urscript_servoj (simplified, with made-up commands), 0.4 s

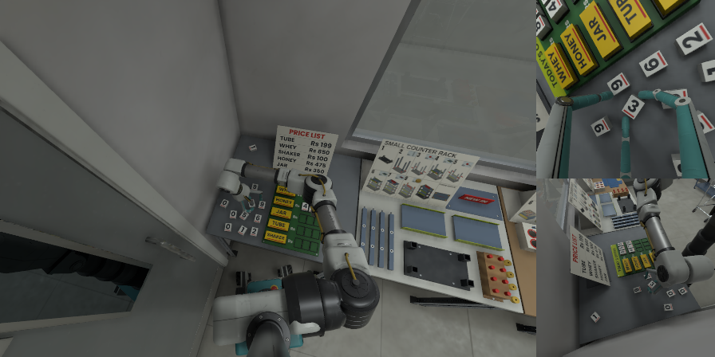R joints 65 9 -87 74 -124 99 148, 494 10 24, 4 -33 -94, -13 94 -33, 56, tips 0 -34 200, 30 17 200, -29 17 200. Torso joints 448. Base. Camera 44 -11 1154, 45 -5 -89, -12 -99 0
servoj([1.1294, 0.1505, -1.5190, 1.2894, -2.1709, 1.7214, 2.5905])
rq_move(174)
set_thumb([0.000, -0.034, 0.200])
set_index([0.030, 0.017, 0.200])
set_middle([-0.029, 0.017, 0.200])
set_torso([0.448])
set_base([0.000, 0.000, 0.0000])

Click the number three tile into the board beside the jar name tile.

servoj([1.1293, 0.1475, -1.5188, 1.2892, -2.1710, 1.7224, 2.5922])
rq_move(201)
set_thumb([0.000, -0.026, 0.199])
set_index([0.023, 0.013, 0.199])
set_middle([-0.023, 0.013, 0.199])
set_base([0.000, 0.000, 0.0002])
